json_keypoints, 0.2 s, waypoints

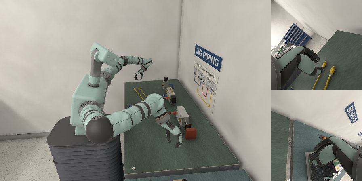R 491 -363 214, -1 0 -100, 71 -70 0, 25, tips 13 20 105, 17 58 105, 3 58 105. L 399 662 111, 0 -1 -100, 100 -7 0, 25, tips 13 -21 104, 18 -58 105, 4 -58 105. Base. Camera 318 -950 781, 2 90 -44, 100 -5 -5
{"right": {"points": [491.5, -363.2, 334.3, 474.8, -347.6, 214.3, 506.8, -379.0, 214.2], "thumb": [12.7, 20.5, 104.7], "index": [17.5, 58.0, 105.0], "middle": [3.5, 57.7, 105.1]}, "left": {"points": [398.6, 662.5, 231.0, 421.3, 660.0, 111.1, 376.4, 663.0, 111.0], "thumb": [12.8, -20.5, 104.2], "index": [17.5, -58.1, 105.1], "middle": [3.7, -58.1, 104.9]}, "base": [0.0, 0.0, 0.000]}

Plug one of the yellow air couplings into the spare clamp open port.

{"right": {"points": [491.3, -363.1, 334.4, 474.8, -347.5, 214.5, 506.5, -378.7, 214.3], "thumb": [12.3, 20.9, 104.3], "index": [17.6, 58.2, 104.9], "middle": [3.5, 58.0, 105.8]}, "left": {"points": [395.9, 659.8, 211.3, 420.5, 658.4, 91.6, 374.4, 660.0, 91.0], "thumb": [12.7, -20.3, 104.1], "index": [17.4, -58.6, 104.9], "middle": [3.8, -58.7, 104.8]}, "base": [-0.1, 0.0, 0.000]}
